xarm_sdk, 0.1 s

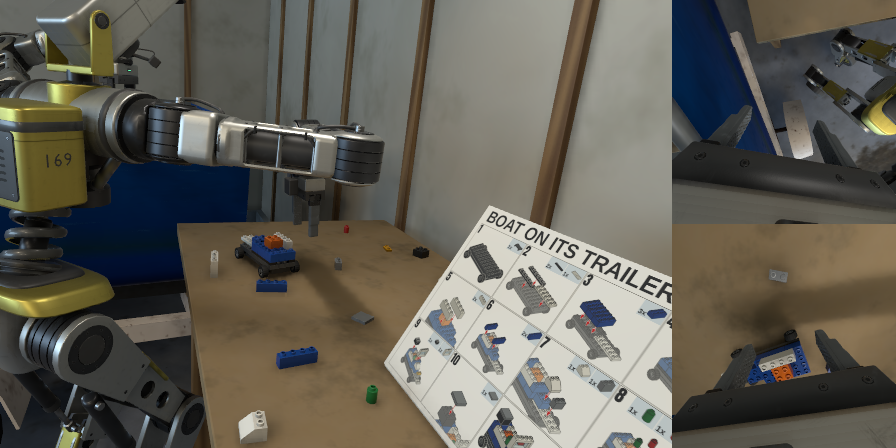R 371 -296 111, 5 -4 -100, -60 -80 0, 84. L 310 222 312, 0 0 -100, -91 -42 0, 86. Base. Camera -548 -809 419, 87 41 -27, 45 -89 9
right.set_servo_cartesian([371.3, -295.9, 110.9, -179.9, -3.5, -36.8])
right.set_gripper_position(646)
left.set_servo_cartesian([309.7, 222.3, 312.2, -180.0, -0.1, -65.1])
left.set_gripper_position(668)
base.move(0.0, 0.0, 0.0)

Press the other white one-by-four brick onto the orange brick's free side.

right.set_servo_cartesian([398.5, -352.9, 106.8, -180.2, -7.8, -48.2])
right.set_gripper_position(668)
left.set_servo_cartesian([309.8, 222.2, 312.1, -180.0, -0.1, -65.1])
base.move(-0.1, 0.0, 0.0)
